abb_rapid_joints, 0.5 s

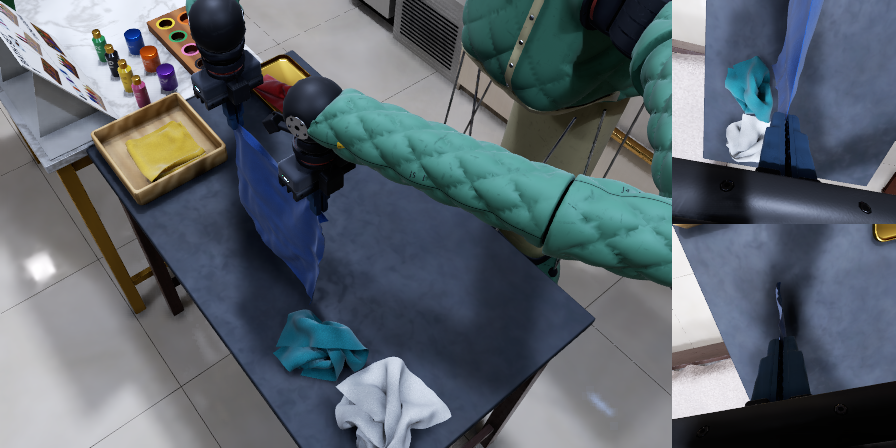R joints 99 37 -96 108 -84 87 154, 732 -74 303, -1 0 -100, -99 -12 1, 2. L joints 105 47 -102 115 98 -85 -17, 703 178 313, 0 0 -100, -99 -11 0, 2. Torso joints 725. Base. Camera 992 712 1104, -30 -50 -81, -86 51 0
T_ROB_R: MoveAbsJ [98.6,36.5,-95.9,108.0,-84.0,87.1,154.2], vmax, fine, tool0;
T_ROB_R: g_MoveTo 2.1;
T_ROB_L: MoveAbsJ [104.6,47.4,-101.8,114.7,97.9,-84.8,-17.4], vmax, fine, tool0;
T_ROB_L: g_MoveTo 1.7;
Set_torso [725.4];
Set_base [0.0,0.0,0.0];

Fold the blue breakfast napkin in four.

T_ROB_R: MoveAbsJ [97.3,38.9,-98.0,115.0,-84.8,85.0,158.7], vmax, fine, tool0;
T_ROB_R: g_MoveTo 2.7;
T_ROB_L: MoveAbsJ [103.4,48.9,-102.4,121.1,97.9,-84.1,-12.7], vmax, fine, tool0;
T_ROB_L: g_MoveTo 3.6;
